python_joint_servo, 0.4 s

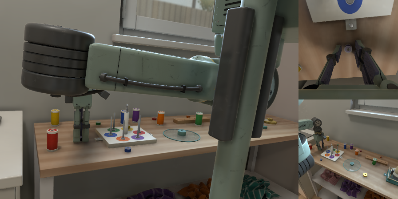R joints -93 94 88 115 85 91 72, 589 253 22, -1 0 -100, -100 9 1, 34. Torso joints 618. Base. Camera -125 406 280, 87 -47 -18, -46 -88 9
arm.servo_j([-1.616, 1.640, 1.530, 2.011, 1.487, 1.582, 1.260])
arm.gripper.move(0.034)
torso.move(0.618)
base.move(0.000, 0.000, 0.000)

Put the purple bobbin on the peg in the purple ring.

arm.servo_j([-1.616, 1.636, 1.536, 2.013, 1.494, 1.577, 1.259])
arm.gripper.move(0.014)
